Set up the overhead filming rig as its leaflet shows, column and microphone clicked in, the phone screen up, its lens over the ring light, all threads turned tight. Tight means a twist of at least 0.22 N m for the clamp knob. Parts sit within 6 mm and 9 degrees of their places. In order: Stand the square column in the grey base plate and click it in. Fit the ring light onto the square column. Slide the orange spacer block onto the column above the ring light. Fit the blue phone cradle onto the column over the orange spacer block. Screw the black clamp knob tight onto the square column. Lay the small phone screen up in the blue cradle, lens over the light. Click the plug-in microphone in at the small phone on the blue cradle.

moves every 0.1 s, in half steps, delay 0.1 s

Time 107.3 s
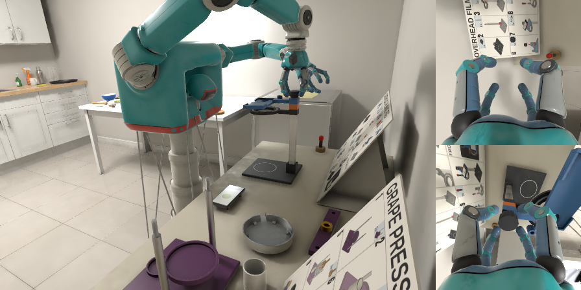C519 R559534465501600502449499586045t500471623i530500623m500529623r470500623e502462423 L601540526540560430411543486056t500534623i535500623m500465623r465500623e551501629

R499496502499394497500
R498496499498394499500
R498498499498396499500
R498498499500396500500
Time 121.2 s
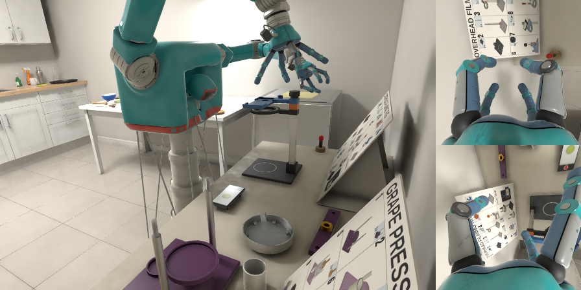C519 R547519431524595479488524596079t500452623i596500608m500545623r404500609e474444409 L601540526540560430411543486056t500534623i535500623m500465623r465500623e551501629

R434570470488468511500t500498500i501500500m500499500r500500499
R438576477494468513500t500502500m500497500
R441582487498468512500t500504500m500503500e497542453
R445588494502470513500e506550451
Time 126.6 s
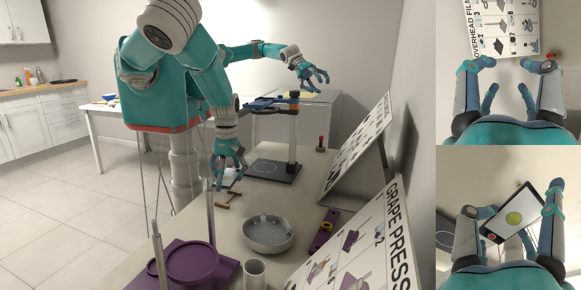C519 R502587429500600501408500539051t500469622i582500620m500534622r421500621e478483383 L601540526540560430411543486056t500534623i535500623m500465623r465500623e551501629

R507454504499462502500
R507454504499464502500
R508452507500462500500
R506454506500462500500
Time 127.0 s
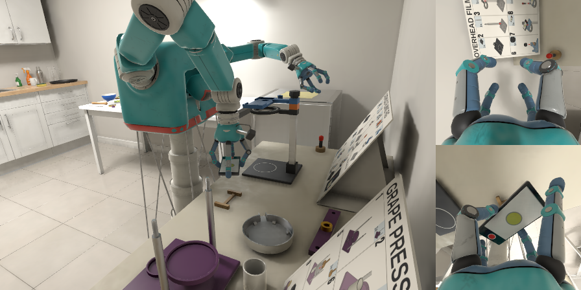C519 R504576430500600500400500508051t500469622i582500620m500534622r421500621e476474385 L601540526540560430411543486056t500534623i535500623m500465623r465500623e551501629

R506454506499462502500
R506454506501462503500
R509452505502462501500
R509452505500462500500e485474508
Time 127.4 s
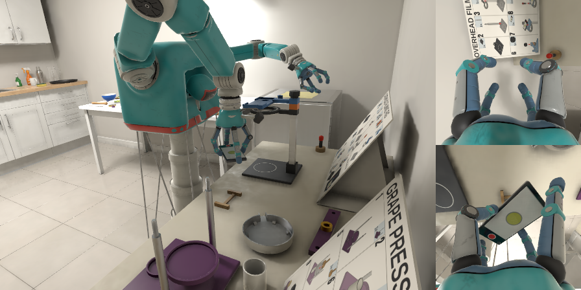C519 R506567431500600501402500479051t500469622i582500619m500534622r421500621e473468386 L601540526540560430411543486056t500534623i535500623m500465623r465500623e551501629

R506454506499462502500e487474508
R506454506499462502500e486480504
R507454504500462500500e483484501
R507454504502462501500
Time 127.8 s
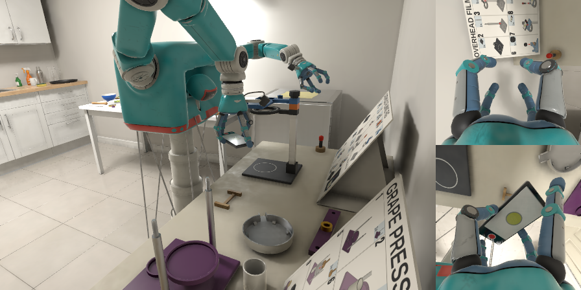C519 R508557432499600500412500452051t500469622i582500619m500534622r421500621e469463387 L601540526540560430411543486056t500534623i535500623m500465623r465500623e551501629

R508454507502462501500
R508454507500462500500
R508452507500460500500
R508452509500460500500
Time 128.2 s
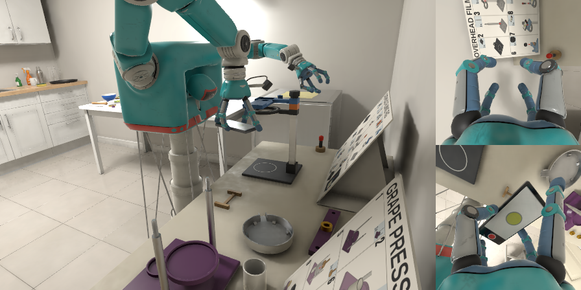C519 R510548434500600501430500429051t500469622i582500619m500534622r421500621e466461387 L601540526540560430411543486056t500534623i535500623m500465623r465500623e551501629

R511452512500462500500
R515450518499462502500
R519448525499462502500
R523448531500462500500e515480524
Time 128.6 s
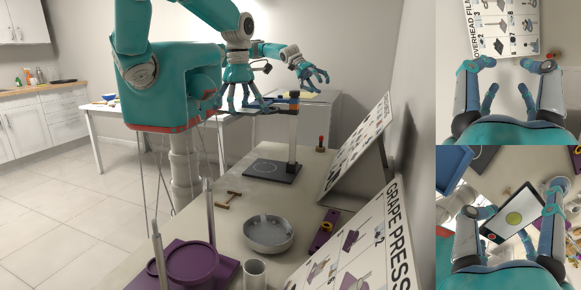C519 R513538436499600500453500412051t500469622i582500619m500534622r421500621e465458388 L601540526540560430411543486056t500534623i535500623m500465623r465500623e551501629

R524448535502464501500
R525446538502462501500
R526450536500462500500
R525460533500462500500
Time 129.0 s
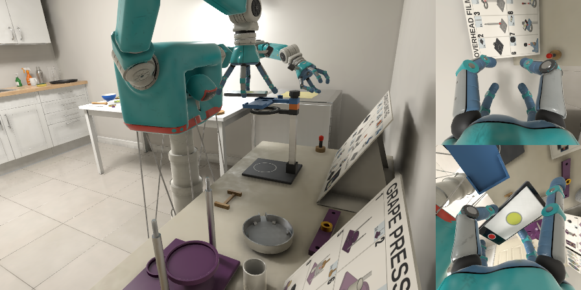C519 R518527444499600501480500402051t500469622i583500619m500534622r421500621e469455393 L601540526540560430411543486056t500534623i535500623m500465623r465500623e551501629

R521472532500462500500
R517490531500462500500
R514502528500462500500e530502518
R514508528500462500500
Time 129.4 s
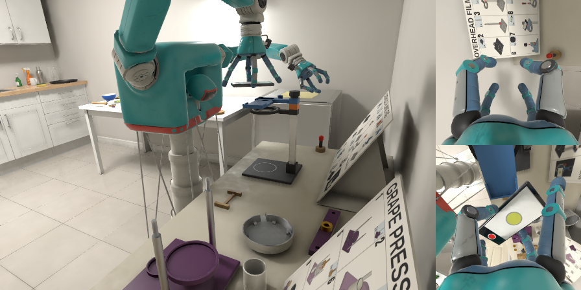C519 R523523451499600500509500400051t500469622i583500619m500534622r421500621e475454398 L601540526540560430411543486056t500534623i535500623m500465623r465500623e551501629

R512510527500462500500
R512512527502462501500
R513512525502462501500
R513512525500462500500
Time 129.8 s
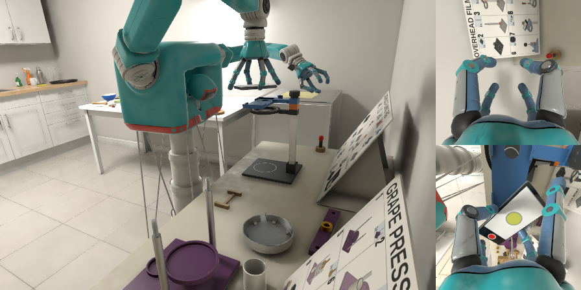C519 R526525456499600500534501406051t500469622i583500619m500534622r421500621e482456401 L601540526540560430411543486056t500534623i535500623m500465623r465500623e551501629

R512514527500462500500
R512512527501462498500e525510519
R511512525500462500500
R511512525500464500500
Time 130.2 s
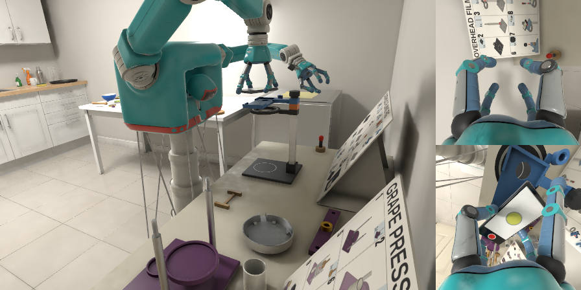C519 R529529461499600500560501420051t500469622i583500619m500534622r421500621e488459404 L601540526540560430411543486056t500534623i535500623m500465623r465500623e551501629

R513512525500464500500
R511510523500466500500
R508508520500472500500
R504504514500480500500
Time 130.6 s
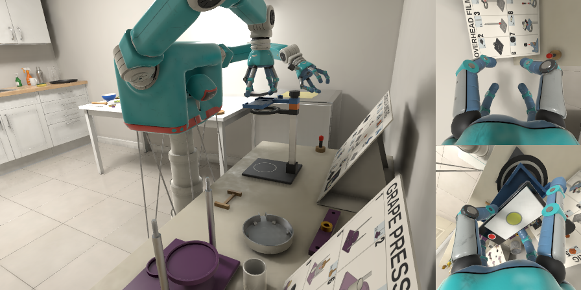C519 R532532467499600500581501441051t500469622i583500619m500534622r421500621e494463408 L601540526540560430411543486056t500534623i535500623m500465623r465500623e551501629

R501502509500488500500t500532483m500454470
R500500506
hold
hold
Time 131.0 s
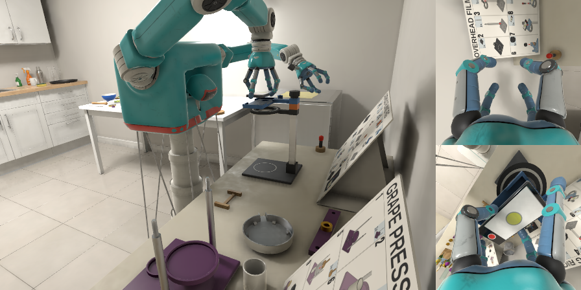C519 R533533469499600499585501448051t500469622i583500619m500534622r421500621e496464409 L601540526540560430411543486056t500534623i535500623m500465623r465500623e551501629

hold
R498496499
hold
R498496499500498500500
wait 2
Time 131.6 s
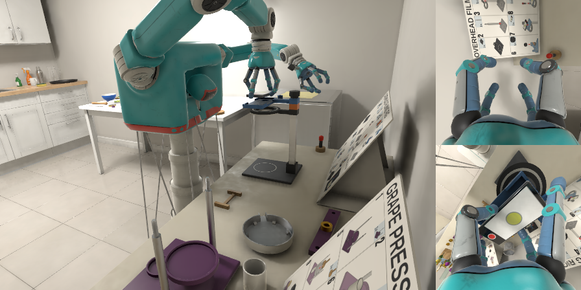C519 R533533469499600499585501448051t500469622i583500619m500534622r421500621e496464409 L601540526540560430411543486056t500534623i535500623m500465623r465500623e551501629

R496500501503500503500
R492504499506500508500
R490504499507500511500
R491504497507498511500
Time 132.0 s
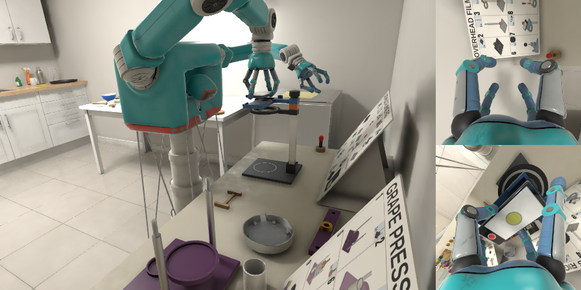C519 R532534468496600502585504448051t500469622i583500619m500534622r421500621e496465408 L601540526540560430411543486056t500534623i535500623m500465623r465500623e551501629

R492506497504498508500
R496508501
R497508501e503500503
R499506502e501498503
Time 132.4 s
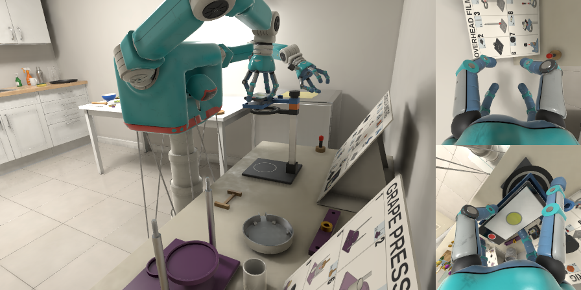C519 R531536468491599505585511449051t500469622i583500619m500534622r421500621e497468407 L601540526540560430411543486056t500534623i535500623m500465623r465500623e551501629

R501502504
R502500507502500501500
R501500504505500497500
R498502499508502494500
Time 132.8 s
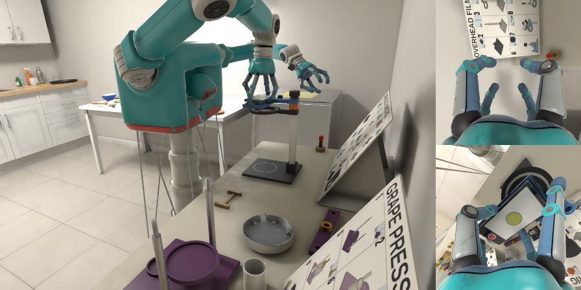C519 R531537469490599505585511449051t500469622i583500619m500534622r421500621e497468407 L601540526540560430411543486056t500534623i535500623m500465623r465500623e551501629

R501500496
R503498497501500496500
R501500498495500490500
R496502501490500484500
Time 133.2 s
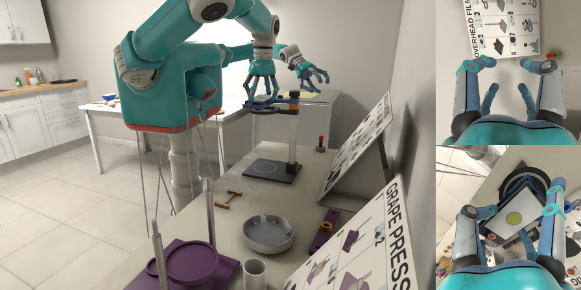C519 R532538468493599509585510449051t500469622i583500619m500533622r421500621e496469405 L601540526540560430411543486056t500534623i535500623m500465623r465500623e551501629

R496502501493500489500
R497502501
hold
hold
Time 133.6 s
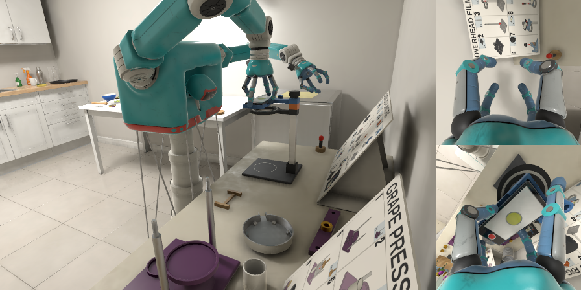C519 R532539468501600504586502448051t500469622i583500619m500533622r421500621e496467406 L601540526540560430411543486056t500534623i535500623m500465623r465500623e551501629

hold
Rt500517494i501500499m500473490
Rt500499500i501500500m500499500
Rt500499500m500501500
Rt500498500i501500499m500503500
Rt500498499m500504500
